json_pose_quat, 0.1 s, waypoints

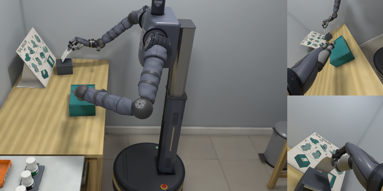R 580 -451 981, 81 17 -56, 55 11 83, 0, tips 15 40 123, 24 50 124, 6 52 124, -10 43 57, -22 42 51. L 429 191 949, 4 -22 -97, -16 96 -22, 29, tips 56 -104 75, 27 -143 97, 4 -153 102, -17 -145 97, -39 -121 88. Base. Camera 287 1528 1880, -11 -83 -54, -99 8 7
{"right": {"position": [0.580, -0.451, 0.981], "rotation": [0.295, 0.557, 0.684, 0.366], "gripper": 0.000, "thumb": [0.015, 0.040, 0.123], "index": [0.024, 0.050, 0.124], "middle": [0.006, 0.052, 0.124], "ring": [-0.010, 0.043, 0.057], "little": [-0.022, 0.042, 0.051]}, "left": {"position": [0.429, 0.191, 0.949], "rotation": [0.009, -0.083, 0.990, -0.112], "gripper": 0.029, "thumb": [0.056, -0.104, 0.075], "index": [0.027, -0.143, 0.097], "middle": [0.004, -0.153, 0.102], "ring": [-0.017, -0.145, 0.097], "little": [-0.039, -0.121, 0.088]}, "base": [0.000, 0.000, 0.000]}

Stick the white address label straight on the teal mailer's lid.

{"right": {"position": [0.574, -0.435, 0.989], "rotation": [0.312, 0.549, 0.674, 0.383], "thumb": [0.017, 0.051, 0.119], "index": [0.021, 0.044, 0.122], "middle": [0.005, 0.047, 0.121], "ring": [-0.010, 0.043, 0.056]}, "left": {"position": [0.430, 0.190, 0.950], "gripper": 0.030, "ring": [-0.018, -0.144, 0.098], "little": [-0.040, -0.122, 0.086]}}
